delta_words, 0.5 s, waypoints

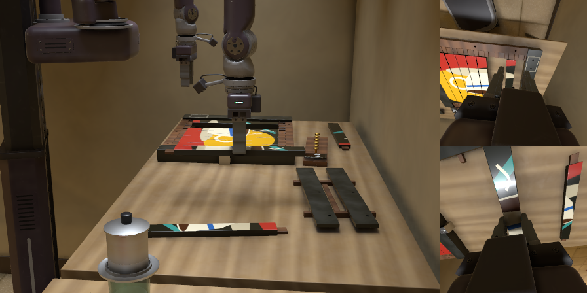R 42 329 1199, 0 100 0, -5 0 -100, 34. L -111 288 1861, 0 100 0, 19 0 98, 41. Base. Camera 456, 0 26 96, 100 0 0

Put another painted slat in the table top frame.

R left 19 up 9 away 203 ccw 3 close 10 L away 1 tipaway 0 B500500500
